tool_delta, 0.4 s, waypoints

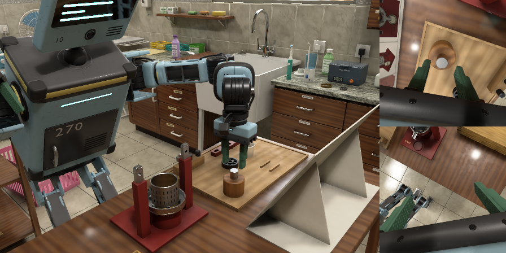R -409 254 671, 43 90 -2, -6 1 -100, 110. L 114 465 836, 0 100 0, -77 0 64, 44. Base. Camera 577, -1 39 92, 100 2 0

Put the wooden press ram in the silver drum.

R500500500 L501499535500499501500 B500500500
